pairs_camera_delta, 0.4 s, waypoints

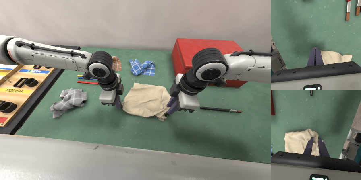R 162 86 442, -5 57 82, -11 81 -57, 22. L -86 77 489, 6 59 81, 12 -81 58, 2. Base. Head 6 54. Camera 1267, 0 -58 -81

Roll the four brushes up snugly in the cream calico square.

R: position x=-11 y=+21 z=-11 rotation rx=-0.6 ry=+0.0 rz=+0.0 grip=+1 | L: position x=+0 y=+0 z=+0 grip=-2 | base forward=+0 left=+0 turn_left=+0.0
